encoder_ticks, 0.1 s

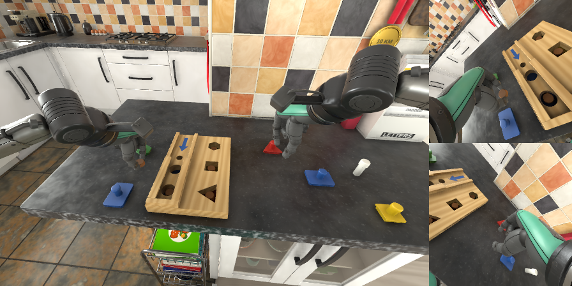R joints 111 72 -93 132 70 -75 58, 446 -196 140, 0 -1 -100, 100 9 0, 17, tips 14 25 125, 15 69 126, 6 43 74, -10 40 66, -21 39 60. L joints 74 59 -65 124 54 -78 52, 486 155 80, 0 1 -100, -98 17 0, 10, tips 15 -29 124, 15 -63 125, 7 -44 63, -10 -41 57, -21 -40 52. Torso joints 252. Base. Camera 140 -8 415, 77 -7 -64, -9 -100 1
3315,2867,995,3553,2844,1195,2708,17,14,25,125,15,69,126,6,43,74,-10,40,66,-21,39,60,2892,2719,1311,3462,2665,1157,2642,10,15,-29,124,15,-63,125,7,-44,63,-10,-41,57,-21,-40,52,252,0,0,2048

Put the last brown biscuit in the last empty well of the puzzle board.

3316,2868,995,3554,2845,1195,2707,17,14,25,125,15,69,126,6,43,74,-10,40,66,-21,39,60,2928,2609,1277,3427,2648,1129,2665,0,16,-37,122,16,-55,123,7,-45,63,-10,-42,57,-20,-40,52,251,0,0,2048
